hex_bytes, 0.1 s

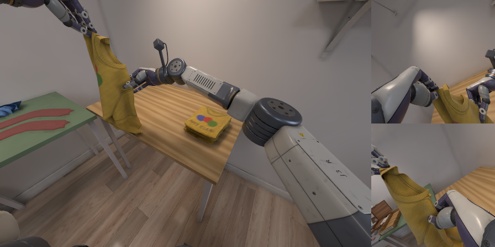R -236 197 473, -85 35 -39, -43 -2 90, 0, tips 14 37 125, 21 49 125, 3 47 126, -13 47 122, -28 49 109. L -292 26 469, 22 82 53, -31 58 -75, 0, tips 15 -37 124, 21 -52 126, 6 -52 126, -13 -48 122, -28 -49 109. Base. Head 9 40. Camera 454, 0 64 77, 100 0 0

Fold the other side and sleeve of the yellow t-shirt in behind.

81C7D27D67C17CA7F3FFF8008008008008008008008008008008008008008008007FA7F87F1800800800FFF800800800800800800800800800800800800800800800800800800800800
